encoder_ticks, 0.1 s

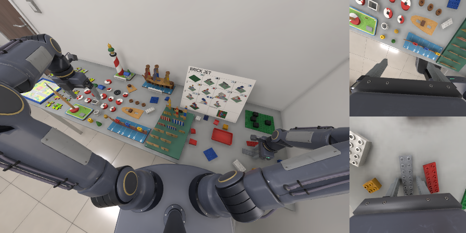R joints 56 24 8 117 -36 29 -92, 282 -463 20, 0 0 -100, 96 -28 0, 46. L joints 10 12 -16 77 -15 83 -24, 415 454 308, 0 0 -100, 0 -100 0, 110. Torso joints 474. Base. Camera 43 4 716, 56 3 -83, 6 -100 0
2683,2321,2142,3374,1641,2375,998,46,2159,2190,1865,2922,1879,2990,1771,110,474,0,0,2048

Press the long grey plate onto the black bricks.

2678,2332,2133,3374,1633,2364,1011,6,2159,2189,1865,2922,1879,2989,1771,110,474,0,0,2048
